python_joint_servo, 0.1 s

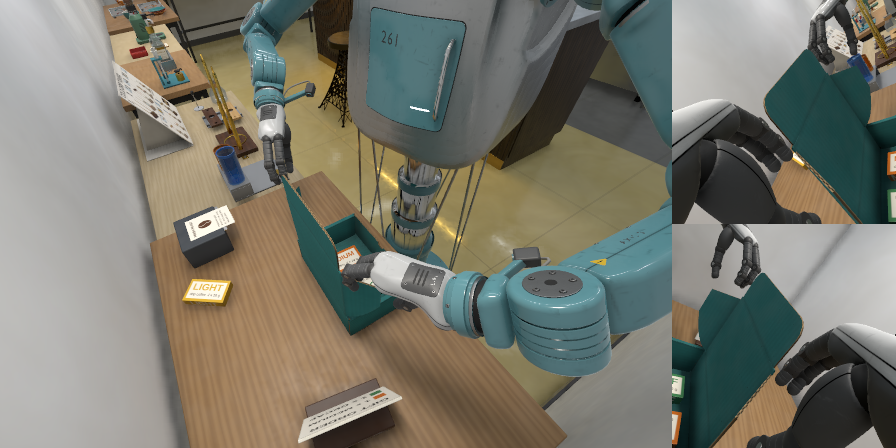R joints 25 57 -54 130 32 -35 31, 373 -106 237, 18 33 -93, 70 62 36, 53, tips 15 13 124, 21 81 126, 4 82 125. L joints 39 52 -44 85 -64 60 115, 457 219 237, 0 -39 -92, -31 87 -37, 53, tips 15 -13 124, 21 -81 125, 4 -81 126. Torso joints 451. Base. Camera 635 351 631, -43 -51 -74, -71 70 -7
right.servo_j([0.444, 0.992, -0.935, 2.272, 0.556, -0.617, 0.534])
right.gripper.move(0.053)
right.move_thumb(0.015, 0.013, 0.124)
right.move_index(0.021, 0.081, 0.126)
right.move_middle(0.004, 0.082, 0.125)
left.servo_j([0.681, 0.913, -0.764, 1.492, -1.113, 1.045, 1.999])
left.gripper.move(0.053)
left.move_thumb(0.015, -0.013, 0.124)
left.move_index(0.021, -0.081, 0.125)
left.move_middle(0.004, -0.081, 0.126)
torso.move(0.451)
base.move(0.000, 0.000, 0.000)

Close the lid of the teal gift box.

right.servo_j([0.450, 0.985, -0.960, 2.081, 0.795, -0.338, 0.562])
right.move_thumb(0.015, 0.012, 0.124)
right.move_index(0.021, 0.080, 0.126)
right.move_middle(0.004, 0.082, 0.126)
left.servo_j([0.752, 0.759, -0.788, 1.186, -0.997, 1.173, 2.087])
left.gripper.move(0.054)
